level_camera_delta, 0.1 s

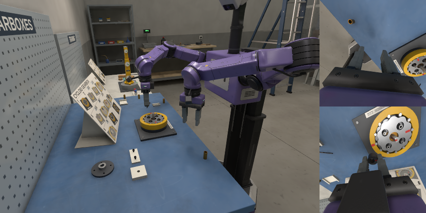R -87 385 932, 0 100 1, 8 1 -100, 27. L 125 381 689, 0 100 0, -87 0 49, 47. Base. Camera 514, -1 41 91, 100 3 0

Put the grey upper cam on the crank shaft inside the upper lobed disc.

R531498445499482500473 L500500500500500500500 B500500500
